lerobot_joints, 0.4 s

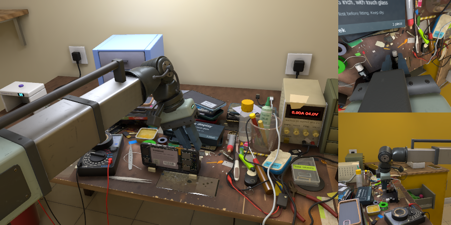R joints -76 91 112 112 -22 -86 -11, 311 698 57, 38 -1 -92, 92 -4 38, 21. Camera 464 88 512, -29 83 -49, 95 29 -6
{"j1.pos": -75.8, "j2.pos": 90.7, "j3.pos": 111.7, "j4.pos": 111.7, "j5.pos": -22.1, "j6.pos": -86.1, "j7.pos": -11.1, "grip.pos": 22}

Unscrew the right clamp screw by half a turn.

{"j1.pos": -75.7, "j2.pos": 90.3, "j3.pos": 112.2, "j4.pos": 112.2, "j5.pos": -22.2, "j6.pos": -85.6, "j7.pos": -11.5, "grip.pos": 22}
